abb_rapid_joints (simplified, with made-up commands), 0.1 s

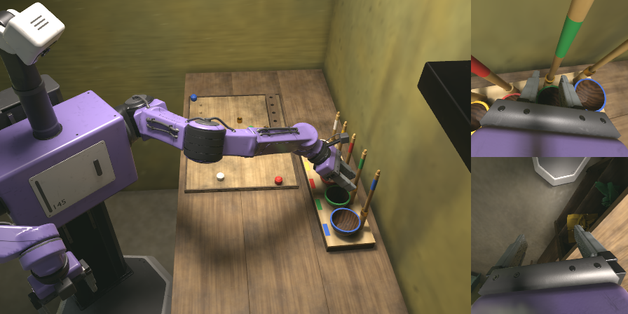R joints 158 40 38 133 -30 -76 81, 355 -161 182, 0 0 -100, 0 100 0, 94. L joints 110 -5 -63 97 144 -52 105, 546 635 123, 65 41 -64, 53 -85 0, 40. Torso joints 695. Base. Camera 930 -194 1058, -52 49 -70, 68 73 0
T_ROB_R: MoveAbsJ [157.8,39.9,37.9,132.7,-29.7,-75.9,81.4], v10, fine, tool0;
T_ROB_R: g_MoveTo 94.0;
T_ROB_L: MoveAbsJ [109.5,-4.7,-63.3,97.2,144.1,-51.9,105.4], v10, fine, tool0;
T_ROB_L: g_MoveTo 39.8;
Set_torso [695.0];
Set_base [0.0,0.0,0.0];

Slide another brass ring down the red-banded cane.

T_ROB_L: MoveAbsJ [113.8,-7.1,-64.9,109.0,147.7,-58.6,101.6], v500, fine, tool0;
